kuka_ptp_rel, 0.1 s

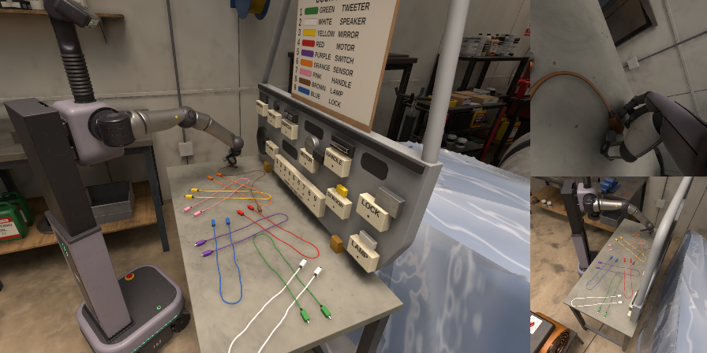R joints 92 -5 -24 46 -97 52 51, 638 -120 3, 21 -6 -98, 28 96 0, 16, tips 14 19 91, 14 59 92, 5 36 60, -8 34 53. Torso joints 809. Base. Camera -293 -1093 673, 69 55 -48, 64 -77 3

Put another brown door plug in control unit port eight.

PTP_REL {A1 1.40, A2 -0.34, A3 -0.02, A4 1.54, A5 0.03, A6 0.26, A7 -0.21}
GRIP(15.8)
